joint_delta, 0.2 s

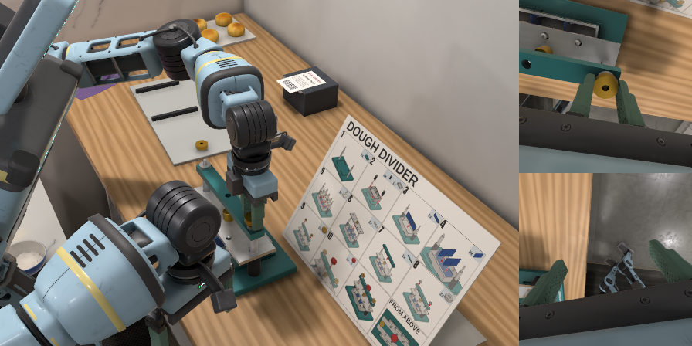R joints 142 64 -94 104 -75 104 -99, 468 -363 1058, 0 0 -100, -64 -77 0, 110. L joints 132 1 -97 69 105 -89 96, 539 -45 985, 0 0 -100, 48 -88 0, 29. Torso joints 384. Base. Camera 577 -953 1789, -2 79 -61, 100 2 -1

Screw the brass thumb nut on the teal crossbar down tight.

L490503514503485491239471 B500500500
